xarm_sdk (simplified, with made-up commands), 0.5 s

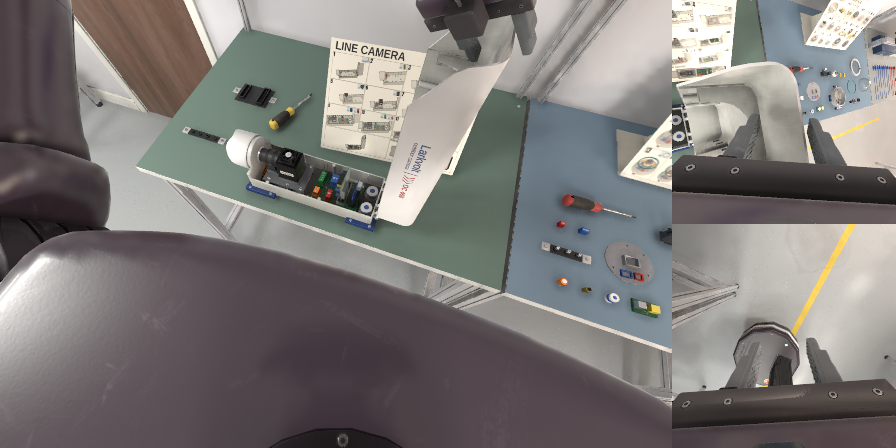R 109 -540 1054, -1 0 -100, -87 -50 0, 50. L 520 -56 1360, 33 -57 -75, -24 -82 52, 54. Base. Head 20 66. Camera 110 17 1608, 38 14 -91, 34 -94 0
right.set_servo_cartesian([109.1, -540.0, 1053.6, 179.8, 0.2, -59.9])
right.set_gripper_position(389)
left.set_servo_cartesian([520.2, -55.7, 1359.5, 145.2, -24.1, -0.5])
left.set_gripper_position(420)
base.move(0.0, 0.0, 0.0)
head.move(20.0, 65.9)

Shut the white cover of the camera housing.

right.set_servo_cartesian([108.8, -539.4, 1054.0, 179.7, 0.1, -59.9])
left.set_servo_cartesian([520.0, 48.0, 1369.0, 141.0, -23.2, 5.7])
left.set_gripper_position(379)
base.move(0.1, -0.1, 0.0)
